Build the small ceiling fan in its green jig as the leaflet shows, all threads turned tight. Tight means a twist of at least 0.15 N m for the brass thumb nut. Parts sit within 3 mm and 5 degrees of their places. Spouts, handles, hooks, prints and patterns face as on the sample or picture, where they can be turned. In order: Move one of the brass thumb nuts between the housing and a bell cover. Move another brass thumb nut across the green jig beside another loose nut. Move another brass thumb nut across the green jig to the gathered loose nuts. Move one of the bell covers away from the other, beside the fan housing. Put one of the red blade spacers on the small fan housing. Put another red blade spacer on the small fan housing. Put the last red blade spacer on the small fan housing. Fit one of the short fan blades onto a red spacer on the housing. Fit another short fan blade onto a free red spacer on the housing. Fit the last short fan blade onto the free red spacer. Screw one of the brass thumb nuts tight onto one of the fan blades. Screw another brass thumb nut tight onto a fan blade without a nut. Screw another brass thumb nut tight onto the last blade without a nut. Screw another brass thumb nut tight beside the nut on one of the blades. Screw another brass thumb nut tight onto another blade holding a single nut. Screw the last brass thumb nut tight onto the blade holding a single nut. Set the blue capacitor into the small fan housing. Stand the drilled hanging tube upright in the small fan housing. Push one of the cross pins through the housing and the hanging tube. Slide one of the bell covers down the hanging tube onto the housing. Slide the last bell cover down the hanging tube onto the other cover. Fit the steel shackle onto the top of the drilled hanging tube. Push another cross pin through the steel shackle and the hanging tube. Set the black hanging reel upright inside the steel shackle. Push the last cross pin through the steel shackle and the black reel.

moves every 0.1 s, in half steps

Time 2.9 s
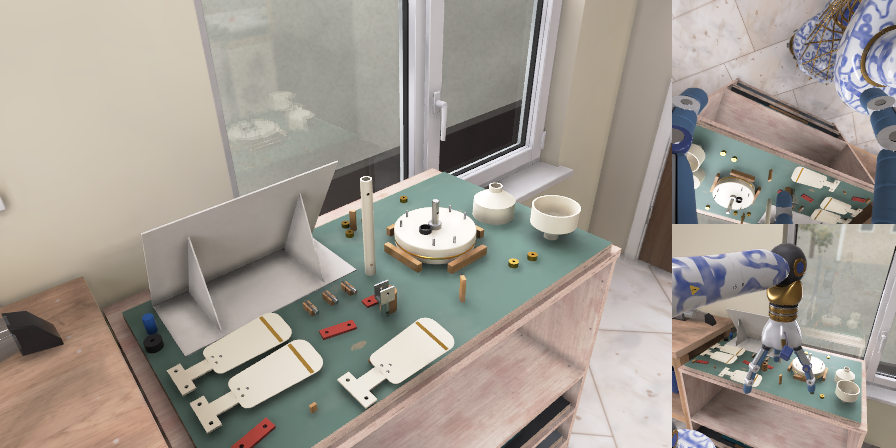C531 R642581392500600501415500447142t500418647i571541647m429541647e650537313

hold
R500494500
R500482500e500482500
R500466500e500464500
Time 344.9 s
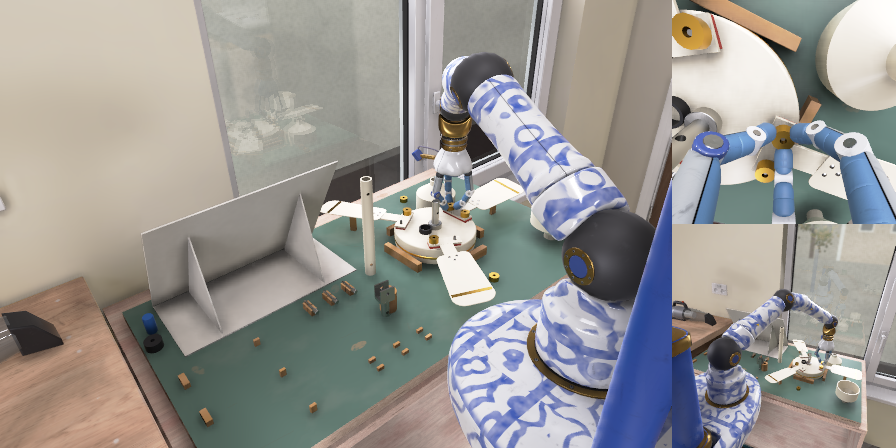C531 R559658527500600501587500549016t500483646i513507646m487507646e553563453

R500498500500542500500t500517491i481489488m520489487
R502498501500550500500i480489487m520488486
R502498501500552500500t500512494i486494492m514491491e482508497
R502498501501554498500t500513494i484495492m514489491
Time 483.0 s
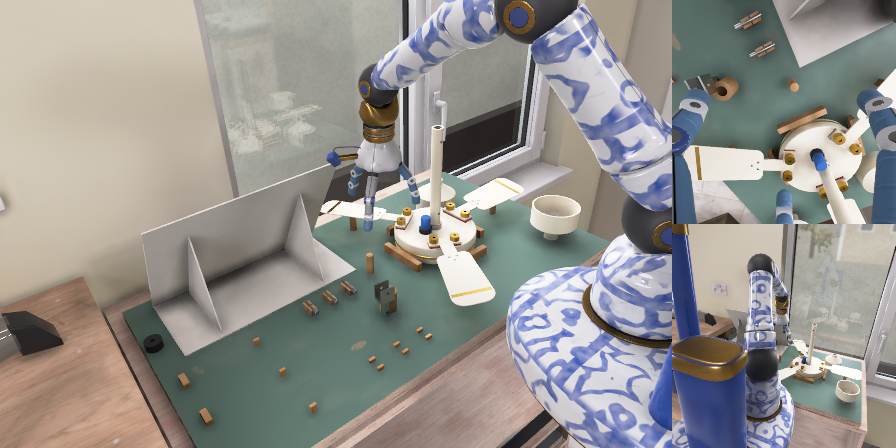C531 R511629481496600506534496594142t500420647i569540647m431540647e559529422

hold
Rt500501500
Rt500503500i499499500m501499500
R496504494500496500500t500510500i494496500m506496500
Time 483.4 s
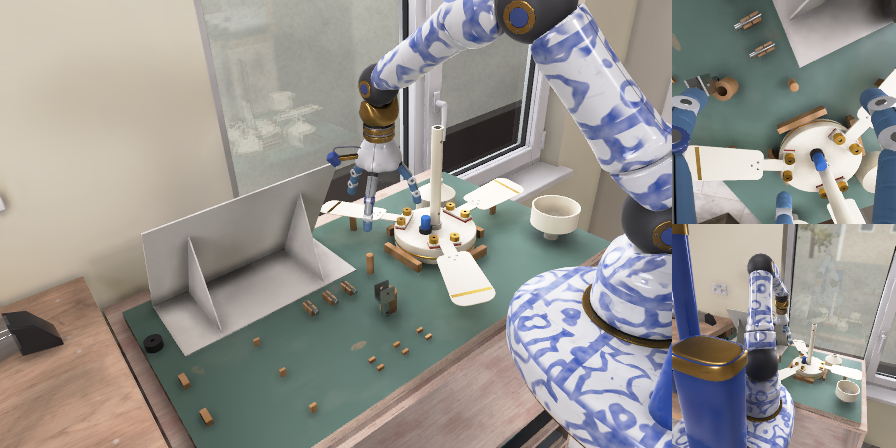C531 R511629481496600506534496594142t500418646i570541647m429541646e559529422

R487510489502492501500t500512500i490494500m511494500
R482512485502488501500t500511500i490494500m510494500
R482514485500488500500t500500501i498499501m502499501
R484514485500488500500t500495500i500500499m500501500
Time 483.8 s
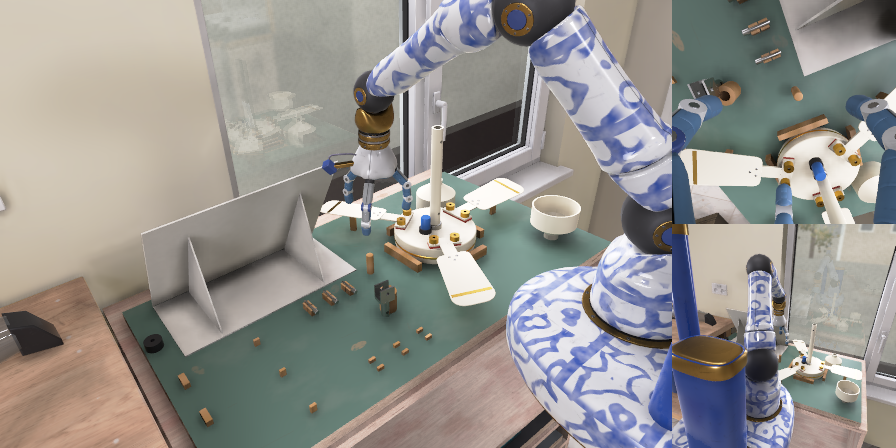C531 R508631478496600506526495596123t500430647i560535647m440535647e558530421

R482514485502488501500t500499500i497498500m503498500
R481512484502486501500t500508499i493496499m508495499
R482514485500486500500t500513500i496498500m508495500
R484514485501488498500t500511500i496498500m503498500
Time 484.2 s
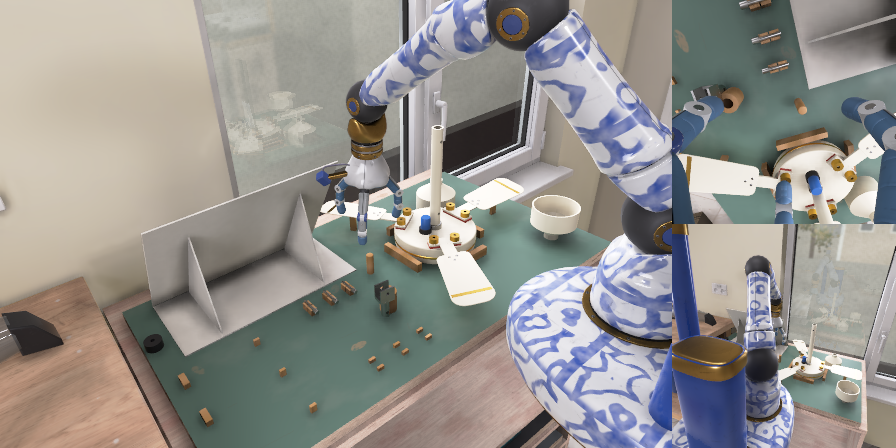C531 R505634475495600507518494598116t500432647i557533647m444532647e556531421

R482514485503488499500t500508500i495497500m504498500
R481514484502488501500t500505500
R482514485500488500500t500505500i496498500m504498500
R484512485500488500500t500505500i495497500m504498500
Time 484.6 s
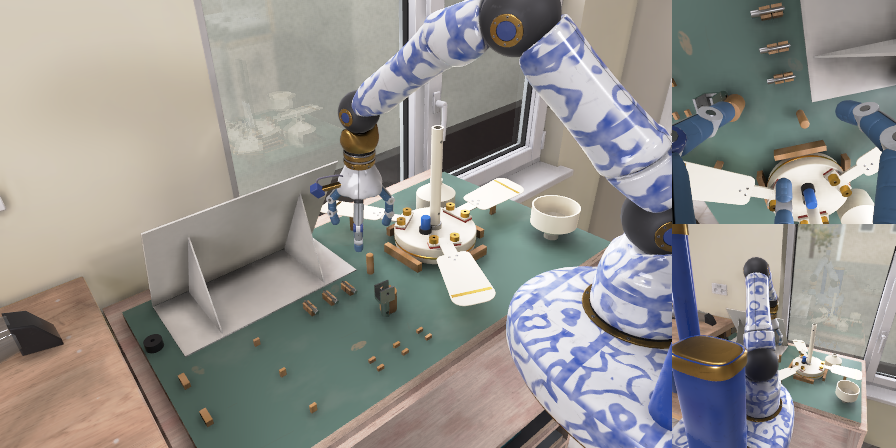C531 R500638471495600507508493599101t500443647i552530646m449530647e554532420

R484514485502488501500t500501500m504498500
R482514485502488501500t500504500i496497500m504498500
R482514485500488500500t500501500i495497500m504498500
R482514485500488500500t500507500m504498500
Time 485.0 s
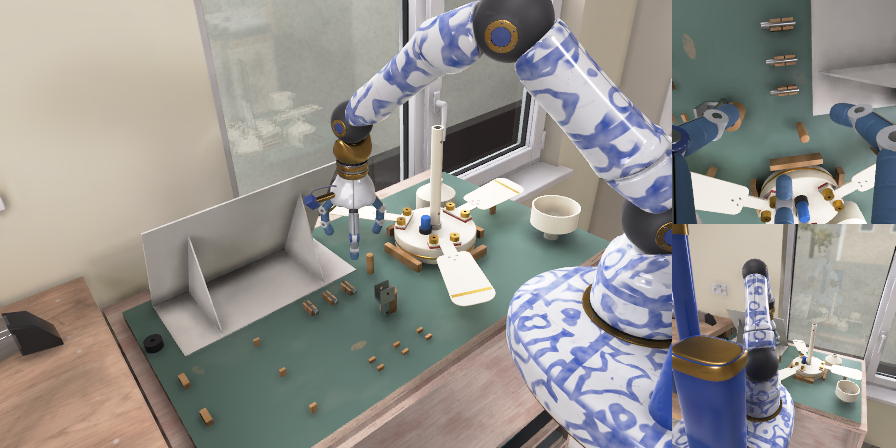C531 R497640468495600508500492600093t500446647i547527646m452528647e552534420

R482514485502488501500t500502500i495498500m504498500
R482514485502488501500t500502500i495498500m504497500
R484514485503486499500t500504500i496498500m504497500
R484512485501486498500i496497500m504497500
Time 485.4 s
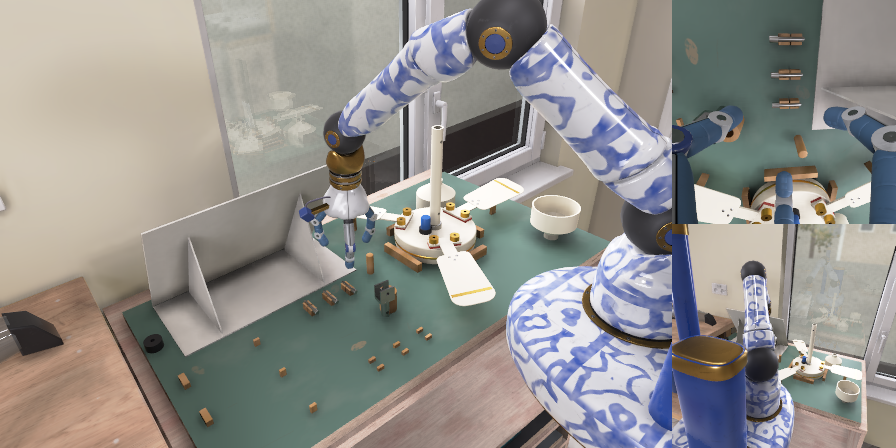C531 R493644465494600508489491599082t500450647i541524646m457525647e550536419

R482512485500488500500t500505500i496497499m504498500
R482514485502488501500t500505498i496497498m504498499
R484514485502488501500t500505496i496498496m504498497
R484514485500488500500t500505495i495497494m504498496
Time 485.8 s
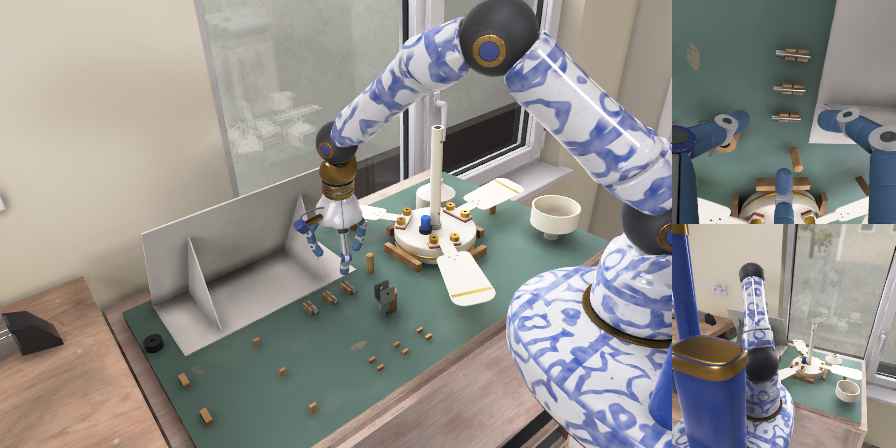C531 R489647462494599509480490598070t500457645i536521645m462522646e547538418

R484514487500488500500t500505494i496498494m505497494
R484514487502488501500t500505494i496498494m504497494
R484514485503488499500t500505494i496498494m504498494
R484512485503488499500i496498494m504498494
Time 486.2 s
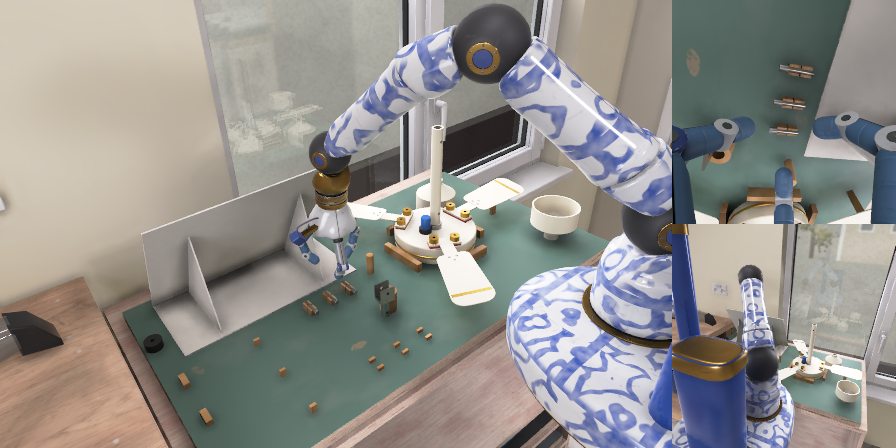C531 R486649459494599509473490596058t500463639i531518638m467519640e545540418

R484514485500488500500t500502497i496498496m504498494
R484514487500488500500t500506497i496498498m504498496
R484514487502488501500t500502497i496498499m504498497
R484514487502486501500t500507498i497498499m504498499
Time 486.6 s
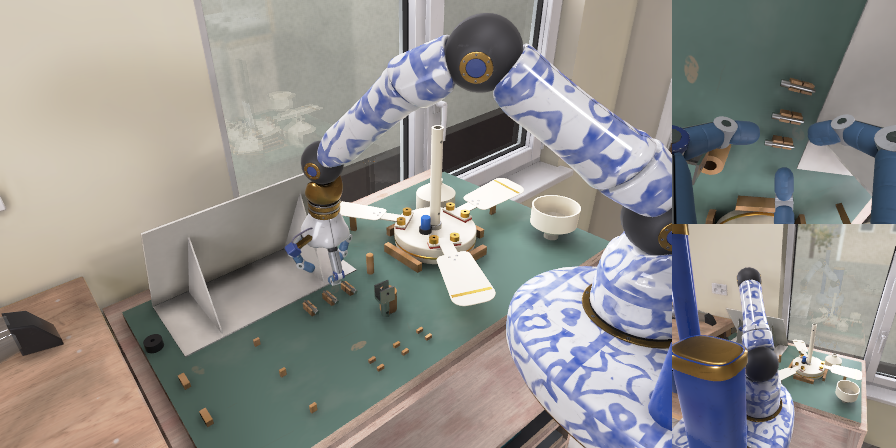C531 R482653456493599509463489592046t500469634i526515633m473516633e543542417

R488514487501488498500t500502499i495497500m504498500
R487514489501488498500t500507500m504497500
R487514489502488501500t500506500i496497500m504497500
R489514489502488501500t500506500i495497500m504497500
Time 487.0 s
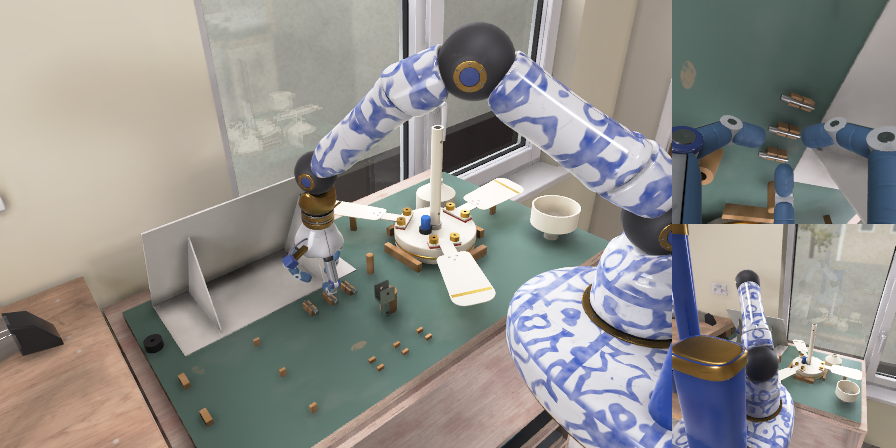C531 R479656453493599510456488589037t500474633i522513633m477513633e541545417

R489514489502488501500i495497500m504498500
R488514491502488501500t500503500m504498500
R490514492501488498500m504498500
R492516493501488498500t500499499i498499499m502499499
